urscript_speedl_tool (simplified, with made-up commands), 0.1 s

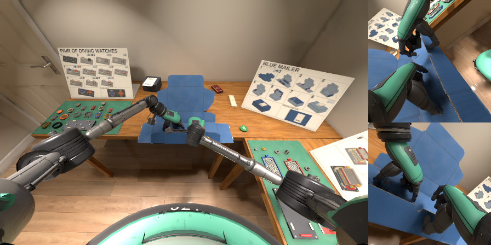R 41 520 402, 2 97 24, 13 -24 96, 28, tips 16 17 107, 16 77 107, 6 43 74, -10 41 66, -22 39 59. L -55 556 435, 0 100 0, -100 0 -2, 71, tips 15 12 122, 14 -105 124, 6 -43 74, -10 -40 66, -21 -39 60. Base. Head 0 48. Camera 1449, 0 75 66, 100 0 0

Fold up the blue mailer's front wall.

right: speedl(in_tool([0.003, 0.046, 0.058, 0.02, -0.04, 0.08]), a=5)
right: rq_move(187)
right: set_thumb([0.000, 0.000, 0.000])
right: set_index([0.000, 0.000, 0.000])
right: set_middle([0.000, 0.000, 0.000])
right: set_ring([0.000, 0.000, 0.000])
right: set_little([0.000, 0.000, 0.000])
left: speedl(in_tool([0.000, 0.000, 0.000, 0.00, 0.00, 0.00]), a=5)
left: rq_move(104)
left: set_thumb([0.000, 0.000, 0.000])
left: set_index([0.000, 0.000, 0.000])
left: set_middle([0.000, 0.000, 0.000])
left: set_ring([0.000, 0.000, 0.000])
left: set_little([0.000, 0.000, 0.000])
set_base([0.000, 0.000, 0.00])
set_head([0.00, 0.00])
